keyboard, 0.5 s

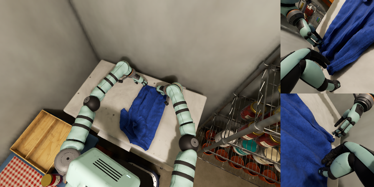R 70 896 479, 11 99 13, -75 0 66, 11, tips 12 28 105, 17 51 106, 3 51 106. L -71 883 555, 6 99 16, -93 0 36, 44, tips 13 -11 104, 18 -68 105, 4 -68 105. Base. Camera 966, -7 88 48, 100 8 0

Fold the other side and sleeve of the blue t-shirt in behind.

R> a1 f11 x1 L> d5 f18 s3
